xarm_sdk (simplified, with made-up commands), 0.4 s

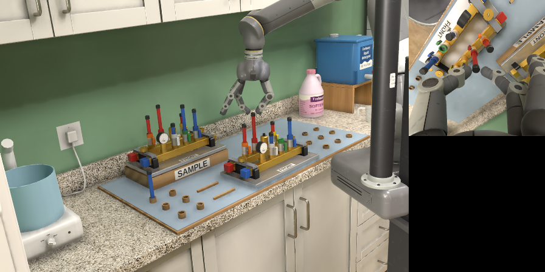R 485 270 1108, 4 6 -100, 42 90 7, 16, tips 0 -22 175, 30 99 175, 0 18 178, -30 99 175. Camera -887 789 1502, 92 -23 -31, -27 -96 -9
arm.set_servo_cartesian([484.9, 270.3, 1108.5, 176.1, 0.6, 155.1])
arm.set_gripper_position(91)
arm.move_thumb(0.0, -21.9, 175.3)
arm.move_index(30.3, 99.4, 174.9)
arm.move_middle(0.0, 17.7, 177.7)
arm.move_ring(-30.3, 98.9, 175.1)

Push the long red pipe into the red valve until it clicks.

arm.set_servo_cartesian([485.1, 270.7, 1119.6, 174.6, 0.1, 155.1])
arm.set_gripper_position(114)
arm.move_thumb(0.0, -22.2, 175.2)
arm.move_index(30.3, 122.0, 158.8)
arm.move_middle(0.0, 20.1, 177.7)
arm.move_ring(-30.3, 122.1, 159.0)
